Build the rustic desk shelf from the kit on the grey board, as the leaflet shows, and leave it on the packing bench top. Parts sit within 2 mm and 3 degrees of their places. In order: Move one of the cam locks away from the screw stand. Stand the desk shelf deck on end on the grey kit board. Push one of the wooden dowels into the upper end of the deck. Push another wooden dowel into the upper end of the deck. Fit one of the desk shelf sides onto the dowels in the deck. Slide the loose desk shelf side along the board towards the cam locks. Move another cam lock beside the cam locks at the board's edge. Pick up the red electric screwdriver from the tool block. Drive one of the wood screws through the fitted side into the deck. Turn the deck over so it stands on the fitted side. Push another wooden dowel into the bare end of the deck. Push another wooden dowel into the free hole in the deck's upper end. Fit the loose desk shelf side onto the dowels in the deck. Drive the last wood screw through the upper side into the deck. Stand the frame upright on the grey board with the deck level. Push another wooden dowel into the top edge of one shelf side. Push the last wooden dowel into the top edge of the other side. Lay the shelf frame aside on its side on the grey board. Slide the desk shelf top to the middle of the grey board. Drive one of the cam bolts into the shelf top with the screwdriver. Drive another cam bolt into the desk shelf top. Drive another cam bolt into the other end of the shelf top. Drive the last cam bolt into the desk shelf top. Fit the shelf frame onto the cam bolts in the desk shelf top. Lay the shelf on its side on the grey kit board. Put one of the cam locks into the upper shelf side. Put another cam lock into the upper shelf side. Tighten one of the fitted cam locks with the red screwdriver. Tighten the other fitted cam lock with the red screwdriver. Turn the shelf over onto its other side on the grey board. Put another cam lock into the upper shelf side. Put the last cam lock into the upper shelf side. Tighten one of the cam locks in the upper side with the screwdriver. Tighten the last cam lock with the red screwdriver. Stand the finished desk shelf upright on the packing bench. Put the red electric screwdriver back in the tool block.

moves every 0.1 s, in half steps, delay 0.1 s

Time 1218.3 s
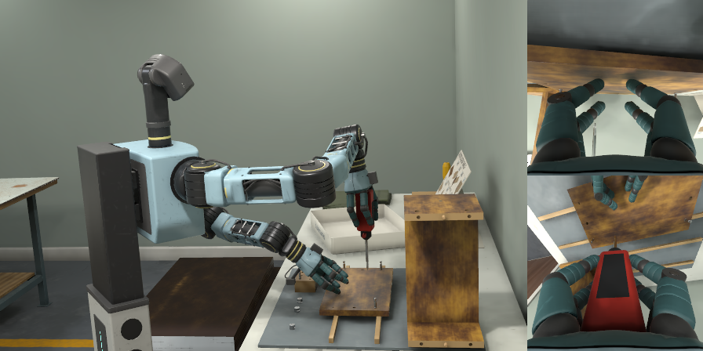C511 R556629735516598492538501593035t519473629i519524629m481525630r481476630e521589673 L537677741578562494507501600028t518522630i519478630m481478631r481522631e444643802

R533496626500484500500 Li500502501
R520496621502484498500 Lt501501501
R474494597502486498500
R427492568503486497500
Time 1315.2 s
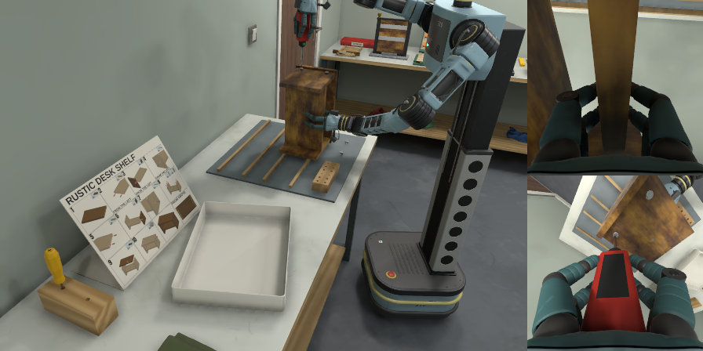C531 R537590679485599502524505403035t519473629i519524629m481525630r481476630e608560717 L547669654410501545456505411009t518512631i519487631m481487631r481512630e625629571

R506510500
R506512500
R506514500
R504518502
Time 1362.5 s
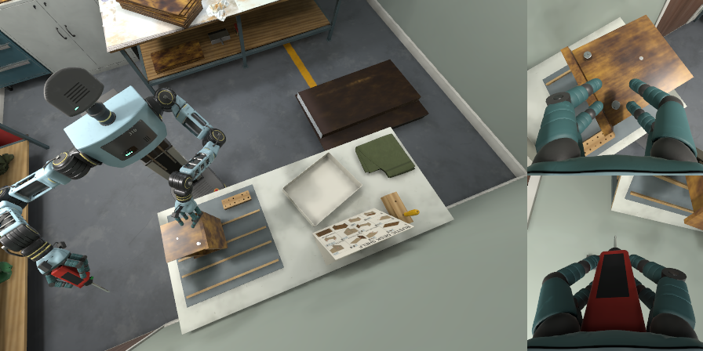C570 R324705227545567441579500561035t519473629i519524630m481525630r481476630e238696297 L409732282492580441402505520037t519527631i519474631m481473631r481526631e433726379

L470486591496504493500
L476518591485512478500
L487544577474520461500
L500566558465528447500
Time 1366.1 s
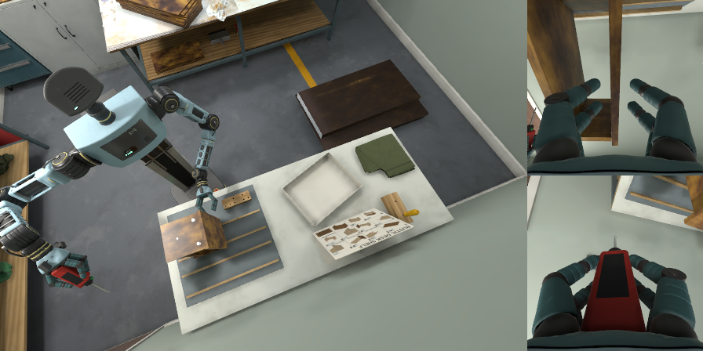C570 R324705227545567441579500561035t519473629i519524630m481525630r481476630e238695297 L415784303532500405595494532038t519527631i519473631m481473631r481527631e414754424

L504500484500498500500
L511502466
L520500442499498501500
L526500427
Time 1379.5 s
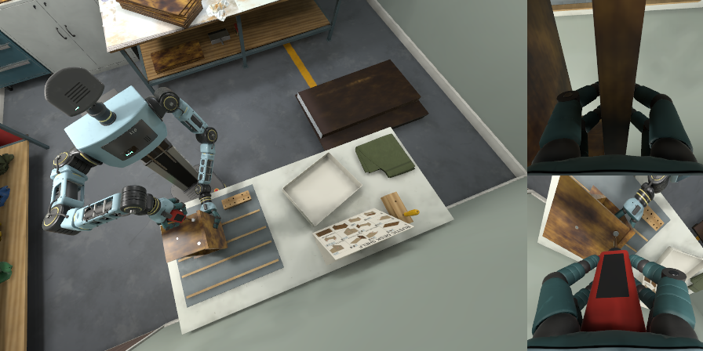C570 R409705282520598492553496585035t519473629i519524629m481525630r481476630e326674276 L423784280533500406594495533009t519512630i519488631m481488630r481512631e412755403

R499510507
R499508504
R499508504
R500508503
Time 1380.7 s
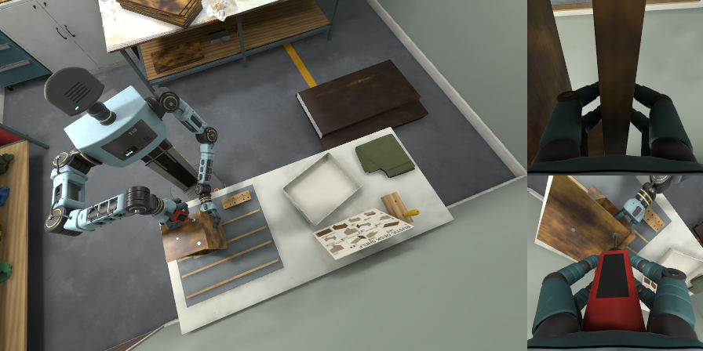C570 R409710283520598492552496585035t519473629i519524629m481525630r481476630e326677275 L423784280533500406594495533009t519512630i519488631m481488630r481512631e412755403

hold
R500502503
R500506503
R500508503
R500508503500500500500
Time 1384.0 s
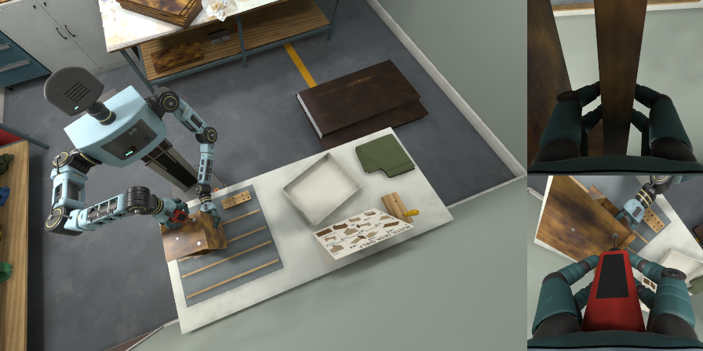C570 R409710283520598492551496586035t519473629i519524629m481525630r481476630e326677275 L423784280533500406594495533009t519513630i519488630m481488630r481512631e412755402

R461460477493508493500
R424468457486512486500
R397486442483514483500
R387494435481516482500e369512463
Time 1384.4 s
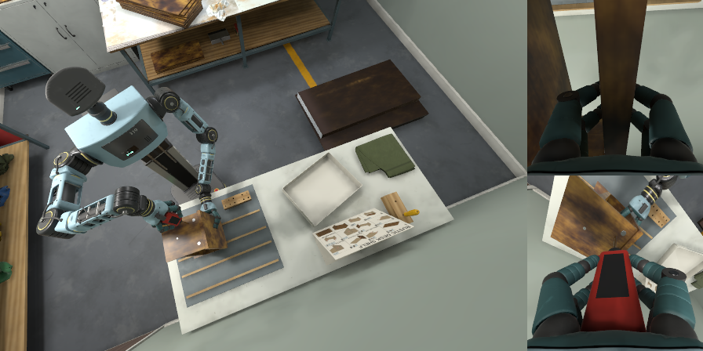C570 R400705276525596485556498583035t519473629i519524629m481525630r481476630e315677270 L423784280533500406594495533009t519513630i519488630m481488630r481512631e412755403

R389498434481516482500
R390498435481516482500
R390498435481516482500
R390498435481516482500
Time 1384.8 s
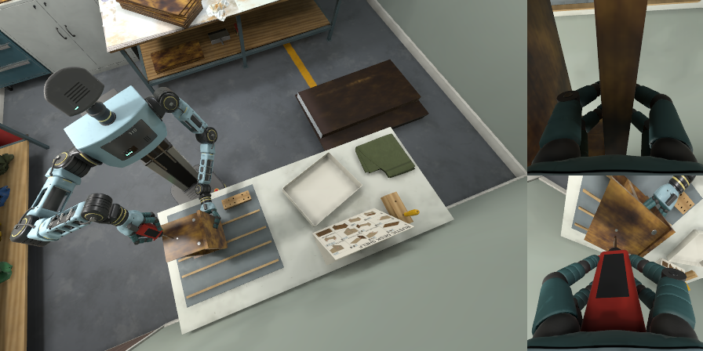C570 R381705264534590472563500577035t519473629i519524629m481525630r481476630e291680267 L423784280533500406594495533009t519513630i519488630m481488630r481512631e412755403

R390498435483516483500
R390498435481516485500 L500494503
R391498437483514486500 L501472504
R391498437483514486500 L503442506500500497500e513498518
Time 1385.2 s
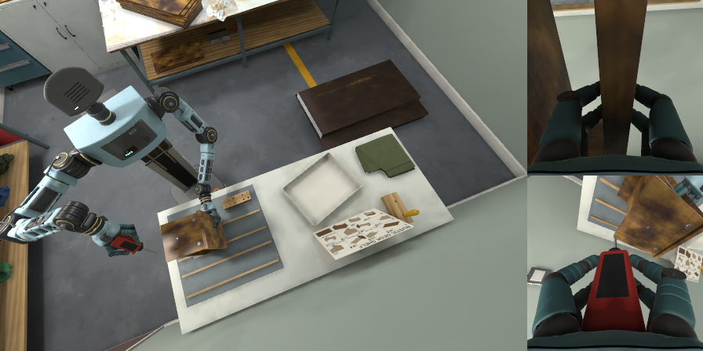C570 R363705252540582460570501571035t519473629i519524629m481525630r481476630e269686271 L423784280533501406594495533009t519513630i519488630m481488630r481512631e412755403

R391498437486514486500 L516408515503502489500
R389498440486512486500 L529388531505504480500
R390496441487512487500 L549380547507506470500i500543458m500547457r500455460
R392496442486510489500 L559388557506508465500
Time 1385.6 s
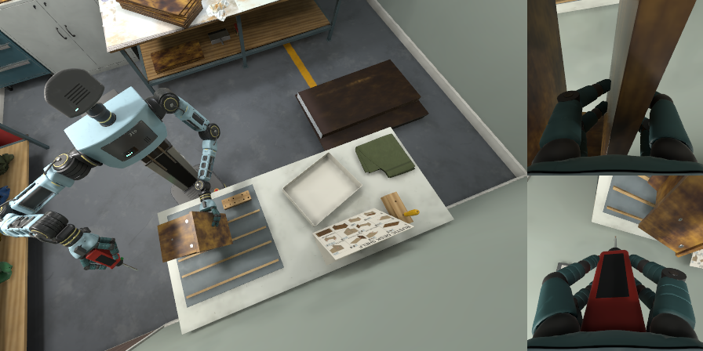C570 R345705240544575450575500566035t519473629i519524629m481525630r481476630e250690283 L427770283531502405594482531009t518515631i519490629m481483631r481508630e418753411

R399496444487510490500 L567402560506510462500t501466480i500542460m500550455r500459462
R406498448489510492500e444518560 L572418561506510462500
R420498456491508492500e461518549 L573430560505510460500e559438557
R437498467493508493500 L573440560505510460500e546442556
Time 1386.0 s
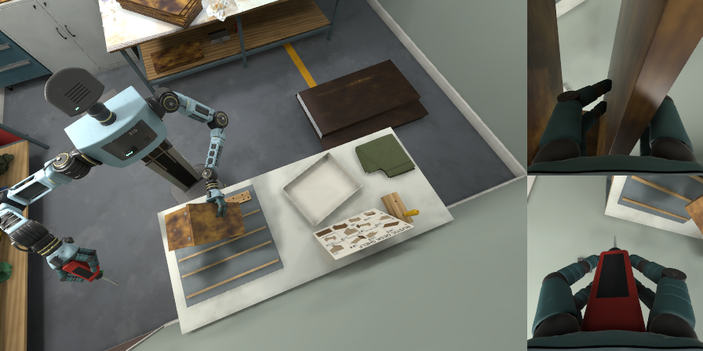C570 R329705230545569443578500562035t519473629i519524629m481525630r481476630e239693295 L439757293526502403587456523009t517515631i519490629m481483631r481508630e431742422

R462496482 L570450560505510460500i500541461e532448553
R479498496 L572456561505510460500e522456552
L572466561505508460500e515462548
L573474562504508459500e515458542
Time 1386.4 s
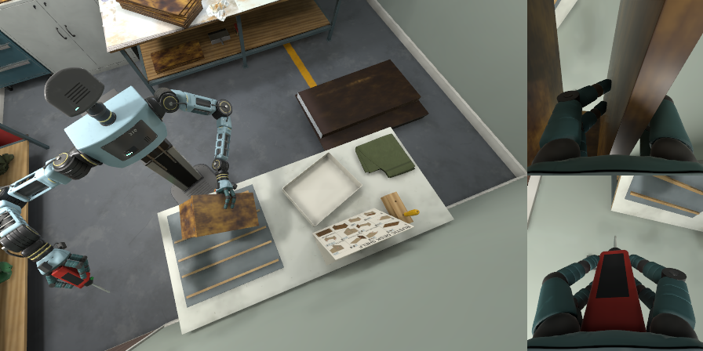C570 R324705227545567441580500561035t519473629i519524629m481525630r481476630e237695298 L451751303520501402574434514009t517515631i519490629m481483631r481508630e436733432

L573484562504508459500e523446534
L572488561504508459500e530434524
L569496561504508459500
L569500561502508458500t501464476i500542463m500549459r500457459
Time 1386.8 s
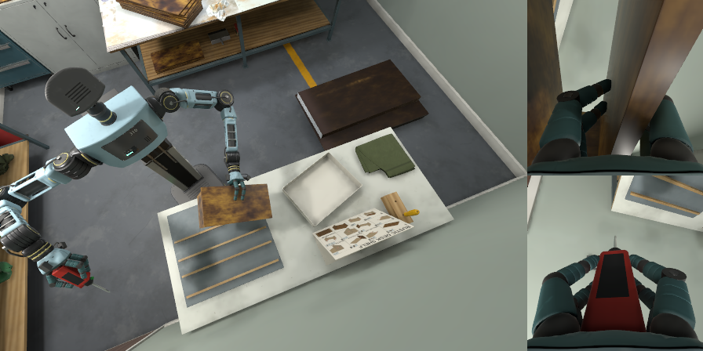C570 R324705227545567441580500560035t519473629i519524629m481525630r481476630e237694298 L463750312515501401554416507009t517514631i519490629m481483631r481509630e440723438

L569506564504510456500
L570506562504510456500
L570502562504510456500
L567498560501508456500
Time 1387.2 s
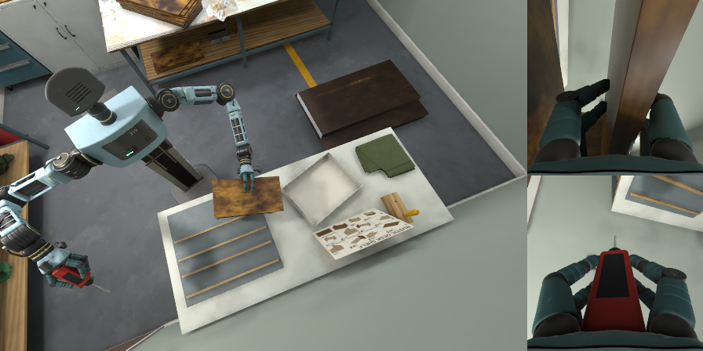C570 R324705227545567441580500560035t519473629i519524629m481525630r481476630e237694298 L475753323509501400530405502009t518513630i519488629m481483631r481508630e443715440

L565492557499508458500
L557490553499508460500
L547488543499506466500
L536486535500504475500
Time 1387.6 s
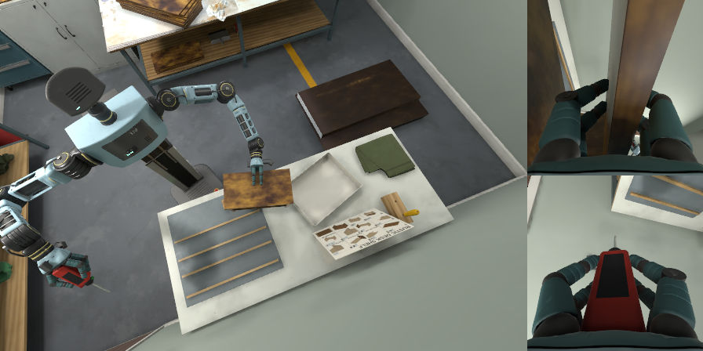C570 R324705227545567441580500560035t519473629i519524629m481525630r481476630e237694298 L486753331504501400507400499009t518512630i519487630m481483631r481508630e443713440

L519488521498502484500
hold
hold
hold
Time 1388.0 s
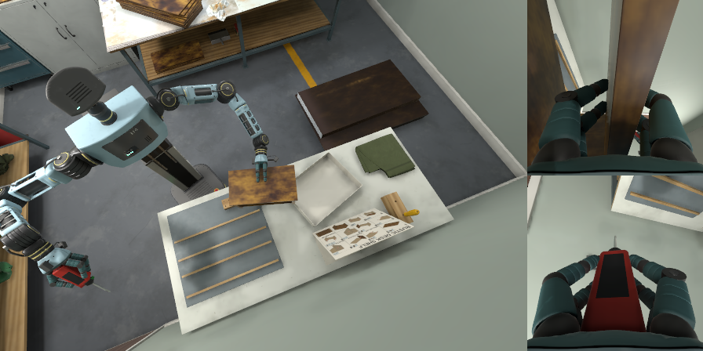C570 R325705227545567441580500560035t519473629i519524629m481525630r481476630e237694298 L489753334503501400500400499009t518511630i519486630m481483631r481508630e444713439

hold
Lt500469478i500546461
R492496503
R490496502
hold
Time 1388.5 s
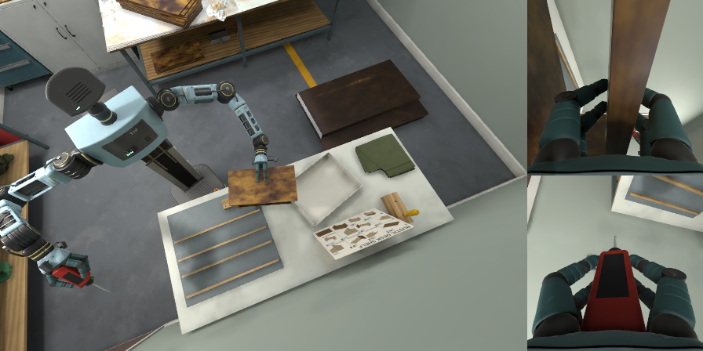C570 R324705227545567441580500560035t519473629i519524629m481525630r481476630e237694298 L489753334503501400501400499009t518511630i519486630m481483631r481508630e444713439

hold
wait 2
R493498504
B501507493
B502520479
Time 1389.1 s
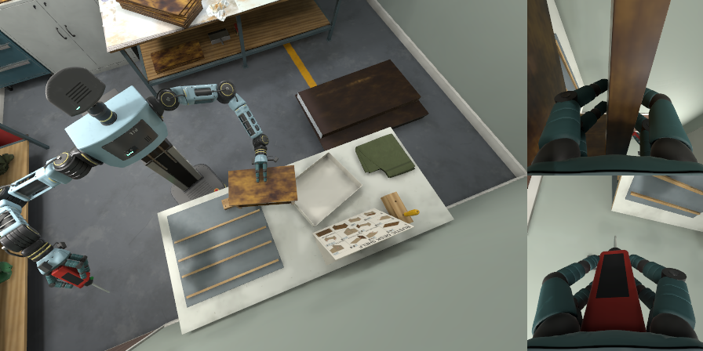C570 R324705227545567441580500560035t519473629i519524629m481525630r481476630e237694299 L489753334503501400501400499009t518511630i519486630m481483631r481508630e444713439

B504535464
B506544455
B506544456
B504535465
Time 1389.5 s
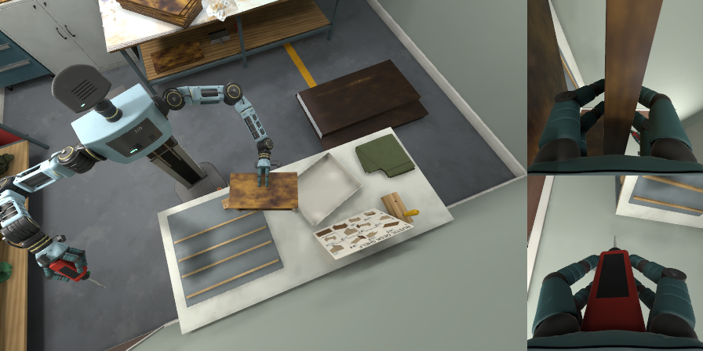C570 R319705236539567437585500552035t519473629i519524629m481525630r481476630e241694318 L494752325492501400500400499009t518511630i519486630m481483631r481508630e463713434

B502519480
hold
B500500499
B500500499
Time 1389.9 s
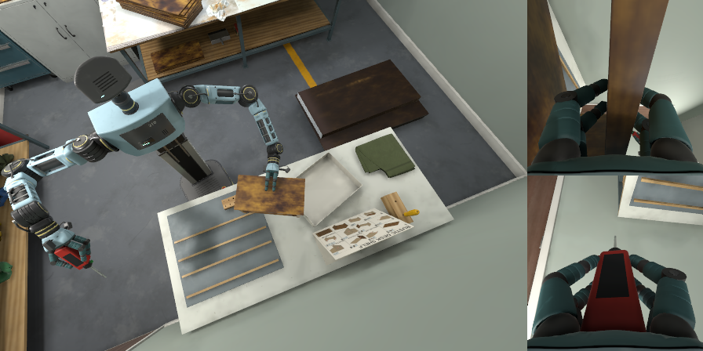C570 R319705242535567435588500548035t519473629i519524629m481525630r481476630e243695325 L498753321487501401500400499009t518511630i519486630m481483631r481508630e469712433

B500503497
L510496513 B501504496
L510496510 B501506494
B501507493
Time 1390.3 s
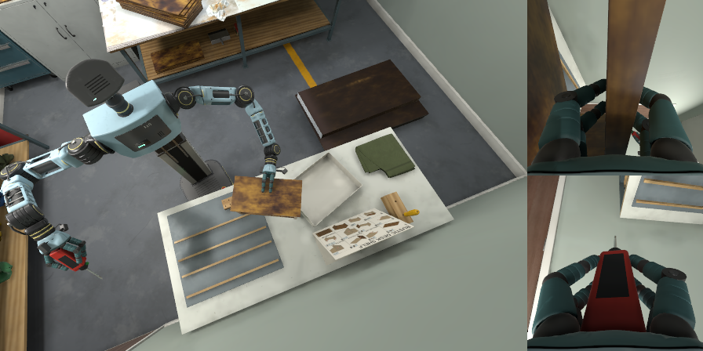C570 R317705242535567434588500547035t519473629i519524629m481525630r481476630e243694326 L497753320487501401500400499009t518511630i519486630m481483631r481508630e470713432

B500508492
B501508492
B501509491
B501510490
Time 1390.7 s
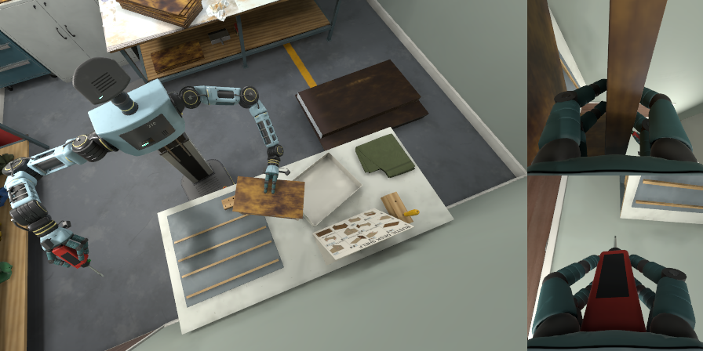C570 R316705244533567434589500545035t519473629i519524629m481525630r481476630e244695331 L499752318484501401500400499009t518511629i519486630m481483631r481508630e474713430

B501510490
B501510489
B501511489
B501512488
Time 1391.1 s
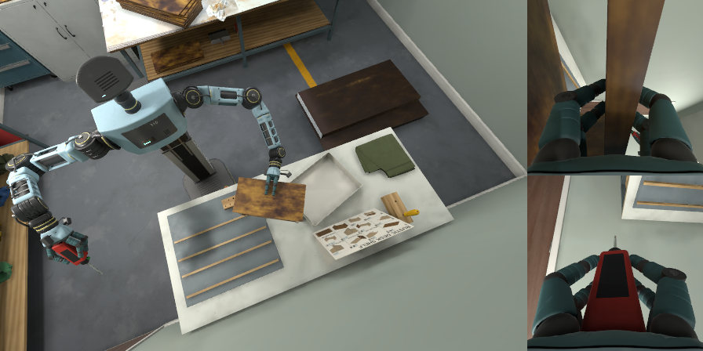C570 R316705247531567433591500542035t519473629i519524629m481525630r481476630e246695336 L500753316481501402500400499009t518511630i519486630m481483631r481508630e479713428

B501511488
B501511488
B501511489
B501511489
